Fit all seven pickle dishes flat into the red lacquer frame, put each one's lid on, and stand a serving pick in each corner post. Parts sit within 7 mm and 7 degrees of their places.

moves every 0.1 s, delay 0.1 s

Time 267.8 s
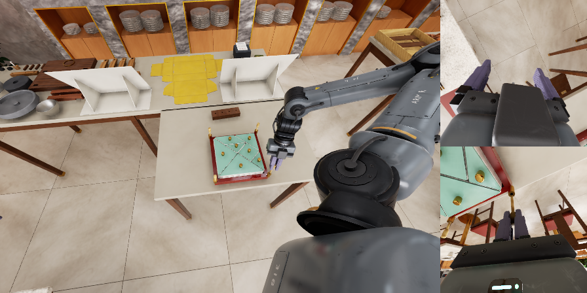C559 R553657323495593463599500486011e613548330 L334621259456587524549500587094e430607202 E439558

R500505500
R500504501
R500505500
R500505500
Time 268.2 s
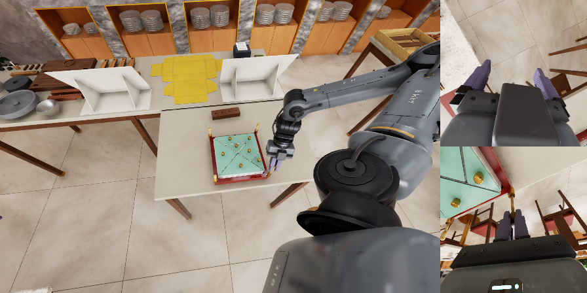C559 R553660322495593463599500486011e613549331 L334621259456587524549500587094e430607202 E439558

R500505500
R500505500
R500504500
R500504500
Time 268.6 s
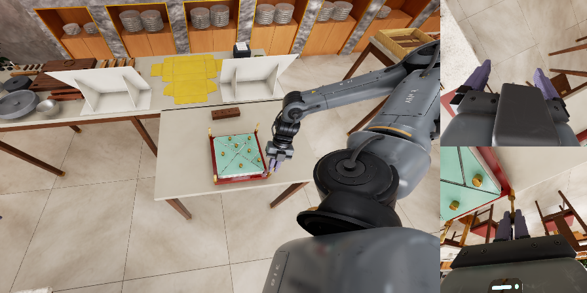C559 R554662322495593463599500486011e612549332 L334621259456587524549500587094e430607202 E439558

R500505500
R500505500
R500505500
R500505500
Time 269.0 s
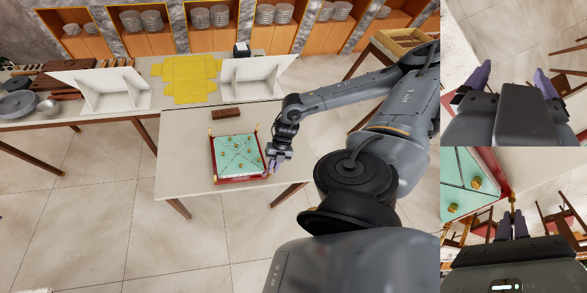C559 R554664322495593463599500486011e611550333 L334621259456587524549500587094e430607202 E439558

R500504500
R500502500
R500501500
hold
hold
